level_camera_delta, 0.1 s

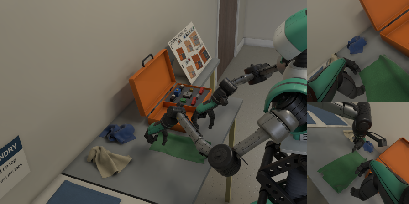R 174 933 1320, -1 100 -8, -99 1 15, 41, tips 15 19 125, 24 75 125, 6 75 126, -10 40 66, -21 39 59. L -42 991 1295, 1 100 1, 92 0 -39, 41, tips 15 -19 124, 23 -75 126, 6 -76 125, -10 -40 66, -21 -39 60. Base. Camera 1838, -3 51 86, 100 6 0

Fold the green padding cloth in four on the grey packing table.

R482512471502508500500t500500500m500500500r500500500l500500500 L499502500500501500500t500500500i500500500m500500500r500499499l500499499 B500500500
